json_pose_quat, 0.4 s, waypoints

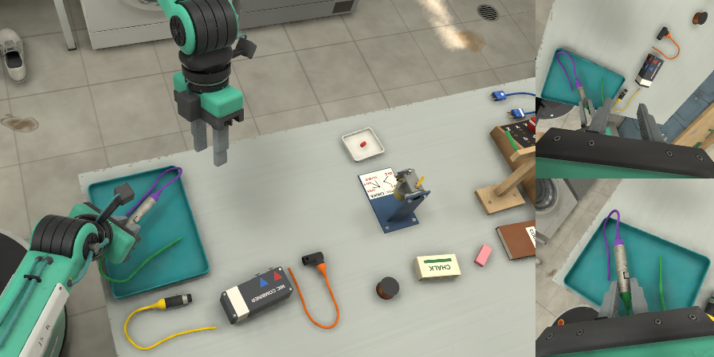R 496 183 65, 14 56 -81, 97 -25 -1, 17. L 608 278 255, 22 -33 -92, 81 -47 36, 40. Camera 724 -162 988, -2 50 -86, 94 30 15
{"right": {"position": [0.496, 0.183, 0.065], "rotation": [0.190, -0.755, -0.580, -0.237], "gripper": 0.017}, "left": {"position": [0.608, 0.278, 0.255], "rotation": [0.200, 0.857, 0.474, 0.017], "gripper": 0.040}}

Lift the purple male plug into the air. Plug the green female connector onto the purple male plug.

{"right": {"position": [0.505, 0.181, 0.024], "rotation": [0.189, -0.754, -0.583, -0.236], "gripper": 0.000}}
